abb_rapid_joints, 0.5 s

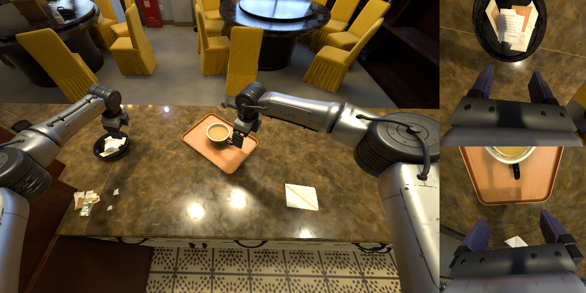R joints 96 19 -106 74 -81 78 -4, 618 -90 158, 0 0 -100, 84 -54 0, 94. L joints 86 37 -98 49 82 -83 104, 678 432 116, 0 21 -98, 100 0 0, 66. Torso joints 509. Base. Camera 231 1 647, 56 0 -83, 1 -100 0
T_ROB_R: MoveAbsJ [95.7,18.8,-106.2,73.9,-80.6,78.1,-4.1], vmax, fine, tool0;
T_ROB_R: g_MoveTo 93.7;
T_ROB_L: MoveAbsJ [85.7,36.7,-97.7,49.2,82.2,-82.7,104.1], vmax, fine, tool0;
T_ROB_L: g_MoveTo 66.0;
Set_torso [509.3];
Set_base [0.0,0.0,0.0];

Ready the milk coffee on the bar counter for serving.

Stop;
